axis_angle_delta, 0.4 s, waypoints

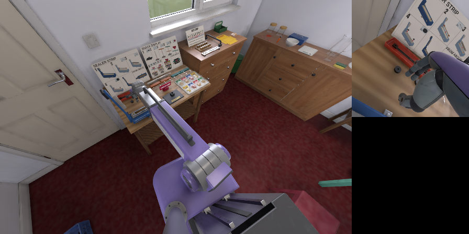R 741 161 116, 1 5 -100, 98 22 2, 39, tips 15 20 122, 24 73 123, 6 74 123, -8 31 78, -18 32 70. Base. Camera 20 142 831, 49 -23 -84, -43 -90 0

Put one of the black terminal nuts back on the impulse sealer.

position: 7.7 3.5 -2.1; rotation: 0.86 -0.51 -0.05 0.9; gripper: 3.8; thumb: 0.0 0.1 0.0; index: 0.0 0.1 0.0; ring: 0.0 0.0 -0.1; little: 0.0 0.0 0.1
base: 0.0 -0.1 0.0
